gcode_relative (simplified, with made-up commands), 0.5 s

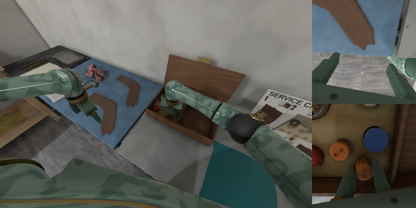R 496 25 63, 0 -2 -100, -3 -100 2, 28. L 324 379 174, 0 1 -100, -43 -90 -1, 88. Base. Head 14 52. Camera 132 19 609, 60 16 -78, 25 -97 0

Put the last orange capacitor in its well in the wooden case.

T1 G91 G1 X0.6 Y-0.1 Z-7.6 A0.0 B0.0 C0.0 S0.4
